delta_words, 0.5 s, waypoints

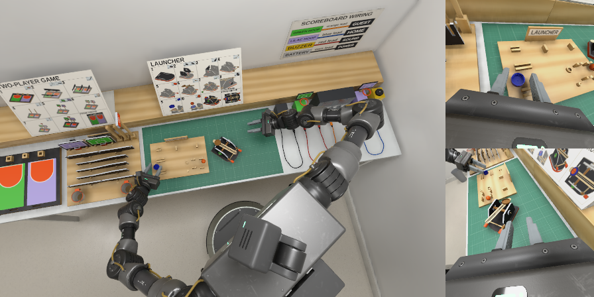R 132 1254 470, -82 57 2, 3 0 100, 28. L -344 1347 294, 21 54 81, 97 0 -25, 44. Base. Camera 1385, 0 96 28, 100 0 0

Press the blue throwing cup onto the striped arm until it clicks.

R right 0 L down 9 away 2 tipaway 0 B500500500
